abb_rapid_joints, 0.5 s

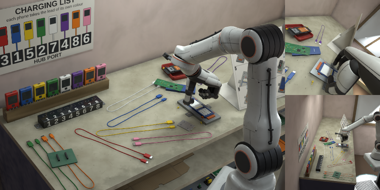R joints 29 10 120 -65 64 94, 414 -349 41, -1 -1 -100, -35 -94 1, 28, tips 23 32 154, 23 101 157, 9 62 106, -14 57 94, -30 56 84. Torso joints 422. Camera -144 1156 1139, 39 -72 -57, -85 -52 8
MoveAbsJ [29.3,9.7,120.1,-64.9,64.1,93.9], vmax, fine, tool0;
g_MoveTo 28.4;
Set_thumb [23.4,31.9,154.4];
Set_index [23.3,101.4,156.5];
Set_middle [8.8,62.0,105.5];
Set_ring [-14.1,56.9,94.2];
Set_little [-30.0,55.8,84.3];
Set_torso [421.6];

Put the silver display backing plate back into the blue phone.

MoveAbsJ [26.1,4.7,125.5,-64.9,63.3,93.8], vmax, fine, tool0;
g_MoveTo 28.1;
Set_thumb [23.3,31.8,154.4];
Set_index [23.3,101.1,155.8];
Set_middle [8.8,61.9,104.8];
Set_ring [-14.2,56.8,94.2];
Set_little [-29.7,55.6,84.2];
